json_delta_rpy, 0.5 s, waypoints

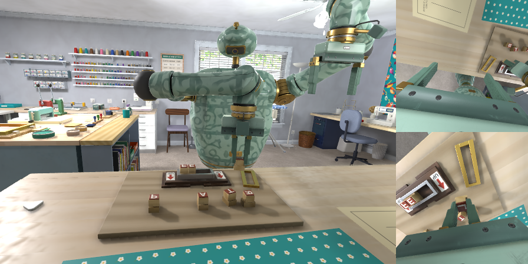R 466 -91 104, 1 0 -100, 29 96 1, 21. L 464 159 302, -1 0 -100, 0 -100 0, 110. Base. Camera 994 -276 301, -97 12 -22, 11 99 3

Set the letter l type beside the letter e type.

{"right": {"position": {"x": -35.1, "y": -57.3, "z": 0.6}, "rotation": {"roll": -0.4, "pitch": 0.4, "yaw": 59.1}, "grip": 0.00}, "left": {"position": {"x": -0.1, "y": 0.1, "z": 0.2}}, "base": {"forward": -0.1, "left": 0.0, "turn_left": 0.0}}
